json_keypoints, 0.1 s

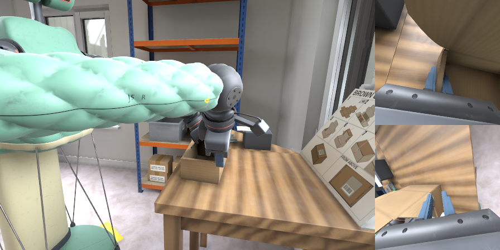R 767 -171 906, 2 50 -86, -3 -86 -50, 22. L 730 74 823, 60 -2 -80, -4 -100 0, 9. Base. Camera 803 -662 1110, -24 94 -24, 97 25 1
{"right": {"points": [764.6, -231.3, 1009.4, 767.2, -152.7, 916.3, 765.9, -189.3, 895.0]}, "left": {"points": [657.9, 76.7, 918.3, 729.6, 59.3, 822.6, 730.8, 88.6, 822.7]}, "base": [0.0, 0.0, 0.000]}

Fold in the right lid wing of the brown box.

{"right": {"points": [732.3, -227.6, 1009.7, 735.5, -149.0, 916.6, 734.3, -185.5, 895.3]}, "left": {"points": [656.0, 75.1, 913.0, 729.7, 59.1, 818.6, 730.7, 86.1, 818.7]}, "base": [0.1, 0.0, 0.002]}
